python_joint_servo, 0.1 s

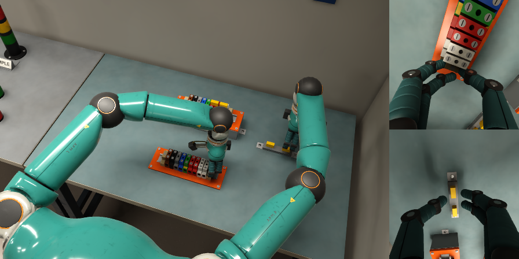R joints 112 58 -68 47 -91 99 14, 665 -344 73, -4 -1 -100, -100 1 4, 24, tips 0 -21 146, 12 20 146, -12 20 146. L joints 136 18 -96 67 -66 78 92, 500 -131 48, -2 1 -100, 94 33 -2, 10, tips 0 15 145, 12 -21 148, -12 -3 142. Torso joints 353. Base. Camera -114 -260 1051, 58 19 -79, 33 -95 2
right.servo_j([1.957, 1.013, -1.185, 0.813, -1.588, 1.726, 0.250])
right.gripper.move(0.024)
right.move_thumb(0.000, -0.021, 0.146)
right.move_index(0.012, 0.020, 0.146)
right.move_middle(-0.012, 0.020, 0.146)
left.servo_j([2.377, 0.313, -1.675, 1.164, -1.146, 1.368, 1.609])
left.gripper.move(0.010)
left.move_thumb(0.000, 0.015, 0.145)
left.move_index(0.012, -0.021, 0.148)
left.move_middle(-0.012, -0.003, 0.142)
torso.move(0.353)
base.move(0.000, 0.000, 0.000)

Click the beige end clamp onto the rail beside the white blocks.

right.servo_j([1.956, 1.015, -1.185, 0.818, -1.588, 1.726, 0.254])
left.servo_j([2.382, 0.318, -1.673, 1.173, -1.145, 1.369, 1.614])
left.gripper.move(0.000)
left.move_thumb(0.000, 0.008, 0.142)
left.move_index(0.012, -0.011, 0.145)
left.move_middle(-0.012, -0.010, 0.145)
